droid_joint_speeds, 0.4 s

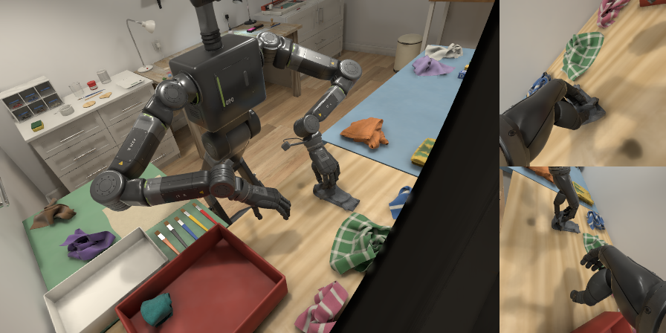R joints 36 65 -53 122 69 -49 -6, 375 -191 918, 4 4 -100, 58 82 5, 59, tips 15 10 124, 21 84 125, 4 84 125, -13 85 122, -27 87 110. L joints 61 36 -96 119 20 -71 79, 385 62 851, 1 0 -100, -96 27 -1, 4, tips 16 -40 122, 21 -58 125, 4 -60 125, -13 -56 122, -28 -58 109. Torso joints 357. Base. Camera 843 -561 1619, -63 44 -64, 68 72 -17

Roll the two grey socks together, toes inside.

[0.00, 0.00, 0.00, 0.00, 0.00, 0.00, 0.00, 0.38, 0.000, 0.000, 0.000, 0.000, 0.000, 0.000, 0.000, 0.000, 0.000, 0.000, 0.000, 0.000, 0.000, 0.000, 0.000, 0.25, -0.18, 0.12, -0.36, 1.00, -0.13, -0.33, 1.00, 0.000, 0.000, 0.000, 0.000, 0.000, 0.000, 0.000, 0.000, 0.000, 0.000, 0.000, 0.000, 0.000, 0.000, 0.000, 0.000, 0.000, 0.000, 0.000]
